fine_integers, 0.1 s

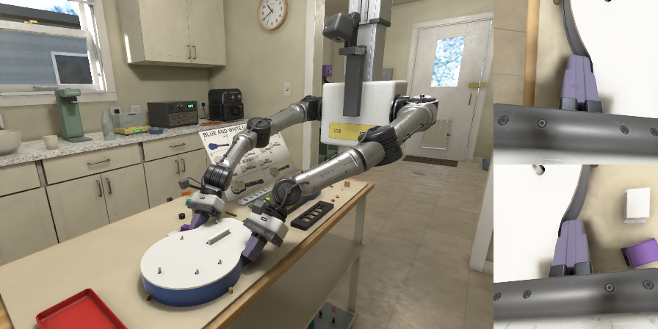R 830 -131 46, 71 17 -69, 14 -99 -10, 0. L 818 76 47, 73 -6 -68, -1 -100 9, 0. Base. Camera 1232 477 436, -69 -67 -27, -69 72 -3
82974,-13128,4552,-27565,-1363,-11647,0,81815,7621,4682,28079,439,12115,0,0,0,0

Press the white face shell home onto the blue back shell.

82848,-12552,4562,-27476,-1505,-11602,0,81571,7042,4494,28031,236,12002,10,0,2,-2
